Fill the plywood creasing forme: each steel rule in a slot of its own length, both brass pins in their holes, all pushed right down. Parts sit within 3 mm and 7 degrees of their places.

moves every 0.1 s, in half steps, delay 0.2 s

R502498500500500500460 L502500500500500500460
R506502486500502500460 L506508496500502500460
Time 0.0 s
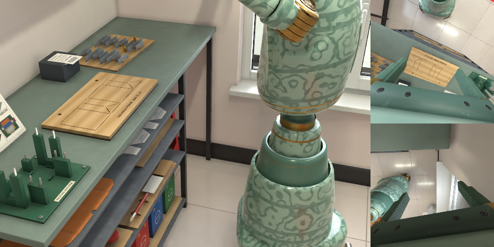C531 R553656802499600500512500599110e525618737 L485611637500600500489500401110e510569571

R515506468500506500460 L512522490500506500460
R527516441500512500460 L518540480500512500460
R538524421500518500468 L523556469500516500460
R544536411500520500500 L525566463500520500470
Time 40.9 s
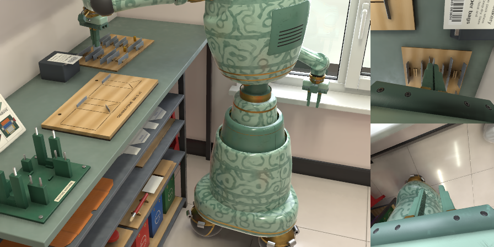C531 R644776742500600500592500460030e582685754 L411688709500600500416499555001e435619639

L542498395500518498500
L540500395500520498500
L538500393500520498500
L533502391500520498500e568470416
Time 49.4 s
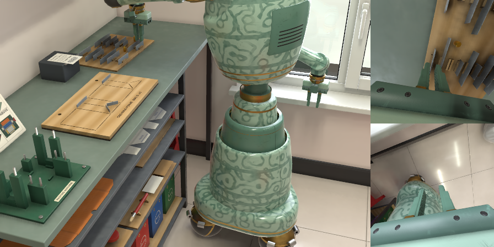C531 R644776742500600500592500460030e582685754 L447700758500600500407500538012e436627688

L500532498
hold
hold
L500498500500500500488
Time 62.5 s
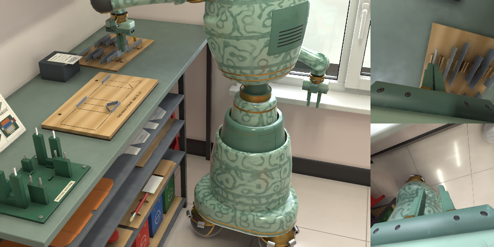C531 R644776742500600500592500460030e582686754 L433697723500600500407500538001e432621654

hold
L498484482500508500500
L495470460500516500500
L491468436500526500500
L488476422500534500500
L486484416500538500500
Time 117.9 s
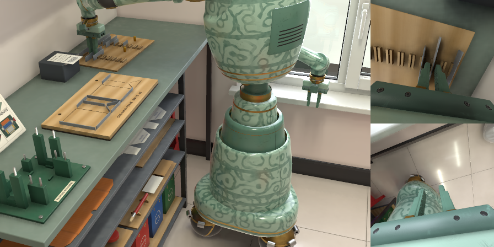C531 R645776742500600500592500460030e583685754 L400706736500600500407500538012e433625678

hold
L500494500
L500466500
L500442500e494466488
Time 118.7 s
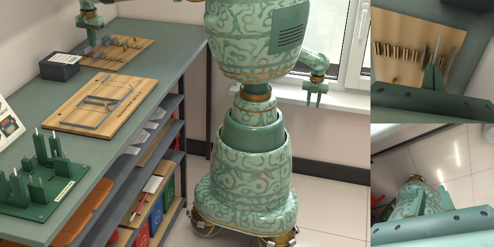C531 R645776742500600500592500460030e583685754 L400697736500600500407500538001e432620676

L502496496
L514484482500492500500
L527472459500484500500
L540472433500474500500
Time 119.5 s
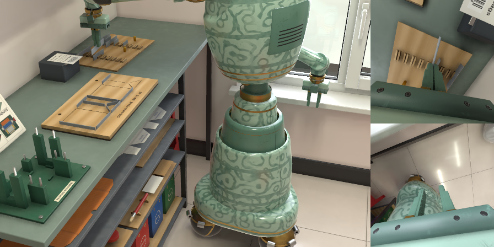C531 R644776742500600500592500460030e583685754 L410692719499600500401499515001e432615653

L542494403500462498500
L536496403500462498500
L532498401500460498500
L530498401500460498500
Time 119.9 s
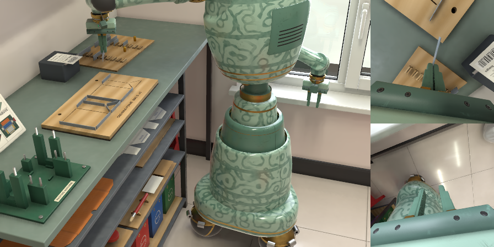C531 R645776742500600500592500460030e583685754 L419690700499600501401499487001e438615632

L526500399500460498500
L520500400500462498500e560502415
L516500400500462500500e566506420
L512500400500462500500e572506426
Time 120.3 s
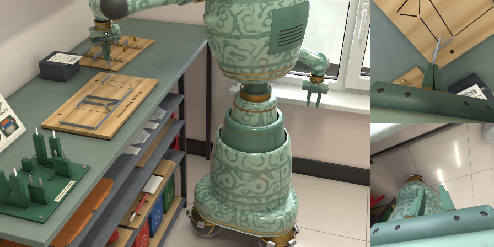C531 R645776742500600500592500460030e583685754 L425690679499600502409500459001e449615613

L508500400500460500500e573502436
L504502398498460500500e573504444
L500504398498462500500
L496504398500462500500
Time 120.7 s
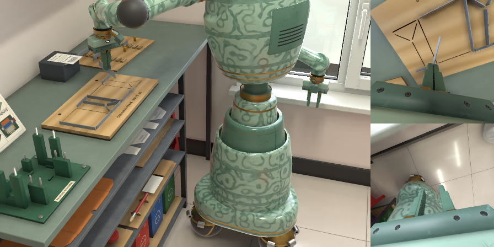C531 R645776742500600500592500460030e583685754 L427690658499600501424500435001e465615599

L492506398500462500500
L488508396500462500500e557504473
L482512396500462500500e550512479
L480518396500462500500e538508485
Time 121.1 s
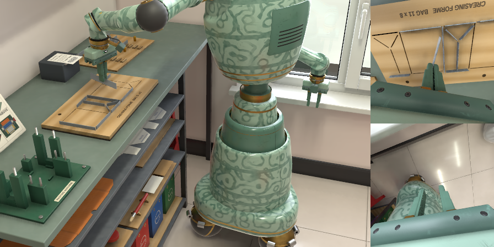C531 R644776742500600500592500461030e583685754 L425691637498600501444500417001e479615592

L478524400500464500500e524506491
L480528424498474502500e514514496
L487528452498486502500
L493518478
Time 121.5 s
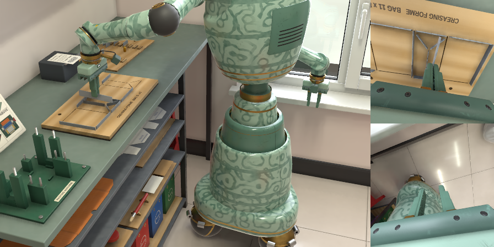C531 R645776742500600500592500460030e583685754 L421696617498600501466500406001e485618590

L498506494
hold
hold
hold
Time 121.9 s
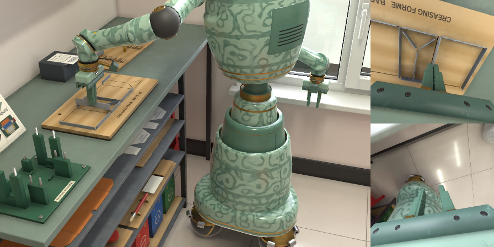C531 R645776742500600500592500460030e583685754 L421699614498600501468500405001e485619590

L500500500
L500504500
L500508500500498500500
L500510502
L500510502
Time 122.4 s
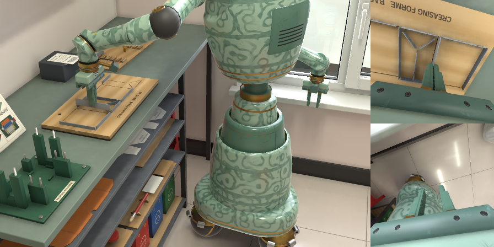C531 R645776742500600500592500460030e583685754 L421700614497600501468500405001e485619590

L500510500
L500510500
L500510500
L500512500498500498500
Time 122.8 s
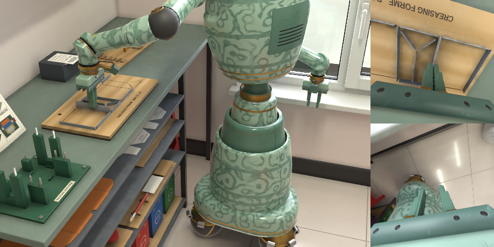C531 R645776742500600500592500460030e583685754 L421702614498600501469500405001e484620590

L500512500
L500510500498500496500
L500510500
L500510500e498510502
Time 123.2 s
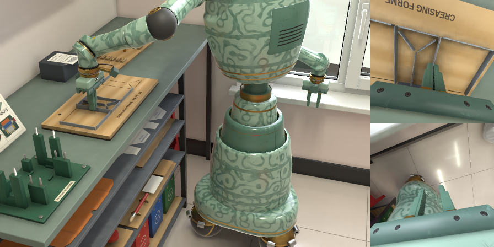C531 R644776742500600500592500460030e583685754 L420705614499600499469499405001e482620591

L500508500
hold
hold
L500500500
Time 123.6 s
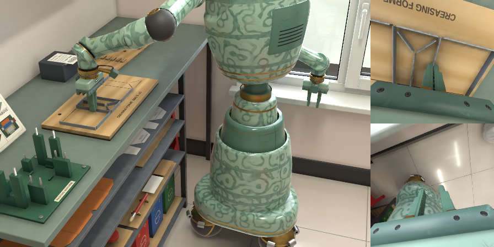C531 R645776742500600500592500460030e583685754 L420706614500600499469499405001e481621591

hold
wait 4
L500500500500500500511
hold
hold
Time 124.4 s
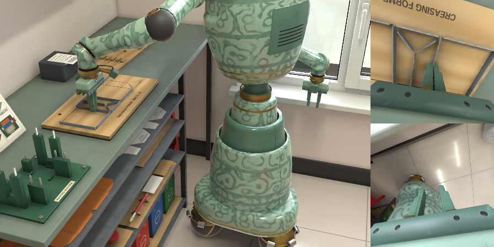C531 R645776742500600500592500460030e583685754 L420706614500600499469499405006e482621591

hold
L500490500
L500470500
L505458524500500500512
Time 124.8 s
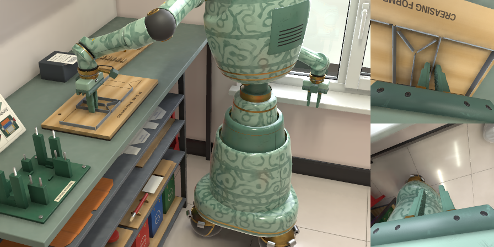C531 R645776742500600500592500460030e583685754 L420705614500600499469499405012e482621591

L507454564
L510462596e472484511
L511472610e460492517
L511482612
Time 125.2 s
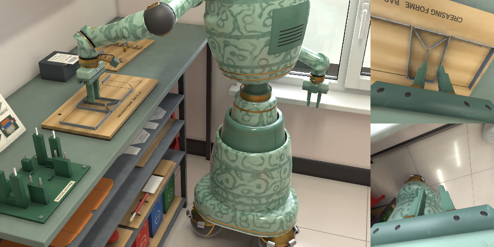C531 R645776742500600500592500460030e583685754 L421697623500600499469499405024e481617591

L513488612
L513492614
L513494614e431502548
L511496614e431506552
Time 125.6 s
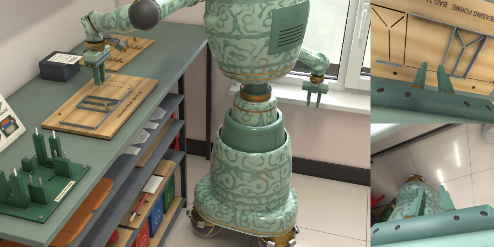C531 R644776742500600500592500460030e583685754 L423694649500600499469498405024e467614598

L511496614
L513496614502500500500
L513498614
L513498614
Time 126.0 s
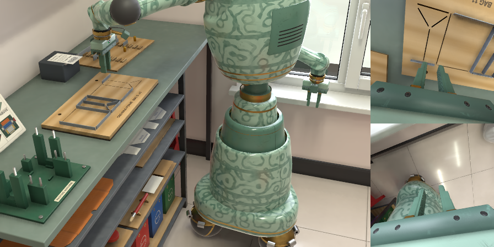C531 R644776742500600500592500460030e583685754 L425693673500600499469499405024e451615611

L513500614
L511500612
L511500612e454498601
L513500612502500500500e462496605
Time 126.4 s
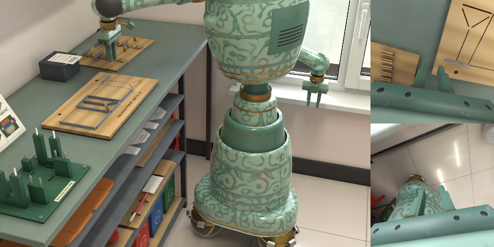C531 R645776742500600500592500460030e583685754 L427693697500600499469499405024e438616630

L513500614e471496609
L513504612
L511506614
L513510614
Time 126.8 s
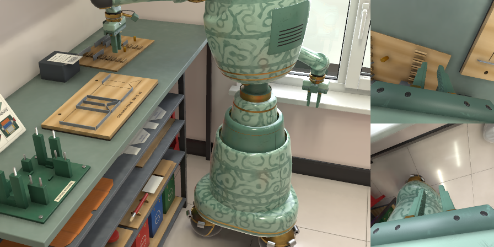C531 R644776742500600500592500460030e583685754 L429694721500600499469499405024e432615653

L513514612
L510520596
L506524568
L503520536
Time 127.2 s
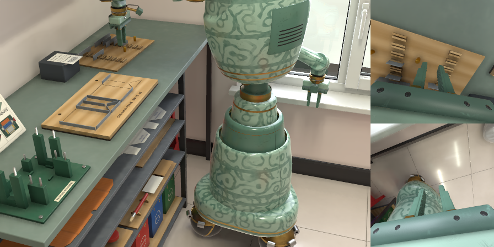C531 R645776742500600500592500460030e583685754 L431697744500600499469499405024e432618676

L500510512
hold
hold
L500500498
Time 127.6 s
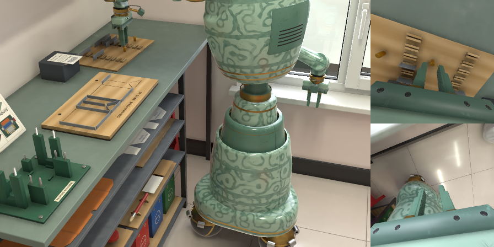C531 R645776742500600500592500460030e583685754 L432700748500600500469499405024e433619681

hold
hold
L498500498
hold
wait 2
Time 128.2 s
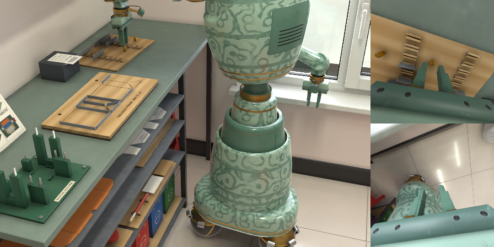C531 R645776742500600500592500460030e583685754 L432700748500600500469500405024e433620681

L502520498
L502538498
L500532498
hold
L502500500
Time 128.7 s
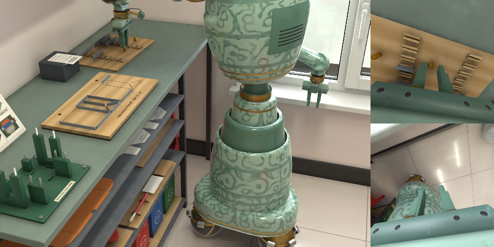C531 R645776742500600500592500460030e583685754 L432705748500600499469499405024e434622682

L502498500500500500476
hold
hold
hold
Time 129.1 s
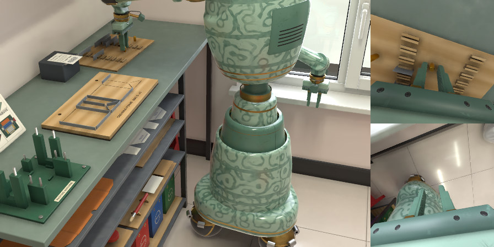C531 R645776742500600500592500460030e583685754 L432706748500600500469500405011e434622682

L500494500
L500468500
L500444500
L502452500
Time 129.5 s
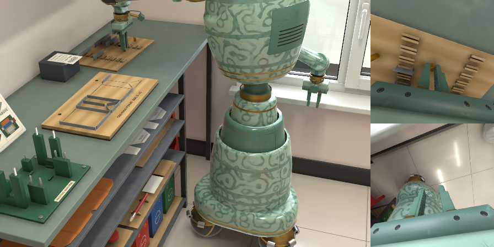C531 R644776742500600500592500460030e583685754 L432703748500600500469500405011e433621681

hold
hold
hold
hold
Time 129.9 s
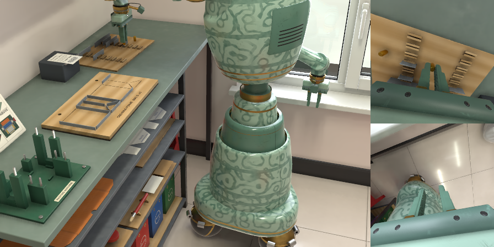C531 R644776742500600500592500460030e583685754 L432697748500600500469499405011e433618680

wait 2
L502498500
hold
L500498500
hold
L500496496
L493484478
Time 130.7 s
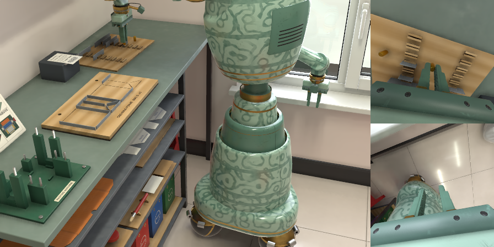C531 R645776742500600500592500460030e583685754 L432697748500600500469500405011e433618680

L487472454
L478472426
L472478407
L470486397
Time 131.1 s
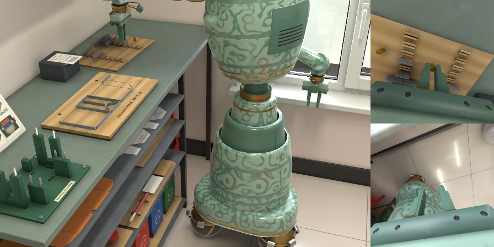C531 R644776742500600500592500460030e583685754 L430694742500600500469500405011e431616671

L470488397
L470492397
L470494397
L468496395
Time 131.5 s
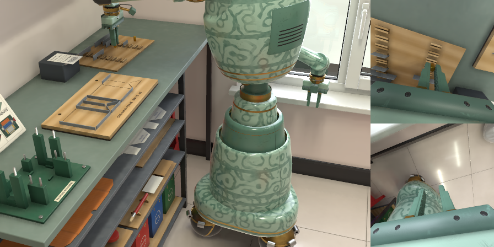C531 R644776742500600500592500460030e583685754 L424691721500600500469500405011e432615650

L468496397
L470498397
L470498397
L470498395
